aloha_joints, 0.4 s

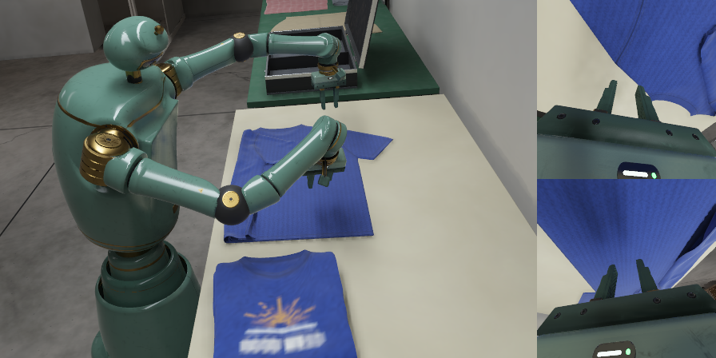R joints 80 12 -50 69 123 -125 -12, 582 -29 90, -17 42 -89, -96 -26 6, 34. L joints 113 52 -108 56 132 -103 -39, 605 491 93, 0 0 -100, -96 -28 0, 33. Torso joints 217. Base. Camera 660 -1313 864, -14 85 -50, 99 11 -9
[1.977, 0.915, -1.878, 0.978, 2.306, -1.791, -0.688, 0.30, 1.402, 0.206, -0.870, 1.209, 2.143, -2.174, -0.206, 0.31, 0.217, 0.000, 0.000, 0.000]

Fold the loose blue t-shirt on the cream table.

[1.974, 0.914, -1.878, 0.974, 2.307, -1.790, -0.691, 0.30, 1.576, 0.039, -1.021, 1.037, 2.057, -2.330, -0.101, 0.31, 0.218, 0.000, 0.000, 0.000]
